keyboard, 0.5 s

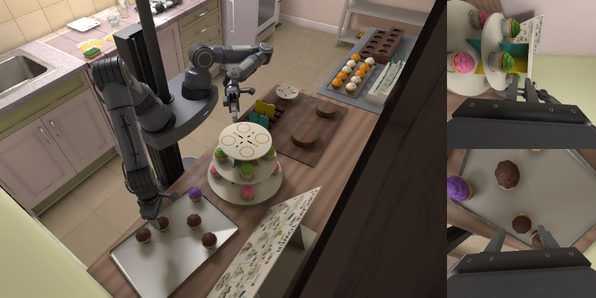R -267 897 517, 4 100 0, -10 0 -99, 69. L 12 785 906, 4 17 -99, -7 -98 -17, 14. Base. Camera 988, -3 73 68, 100 4 0

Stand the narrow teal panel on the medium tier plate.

L> d26 f17 w27 i18 e5 l7
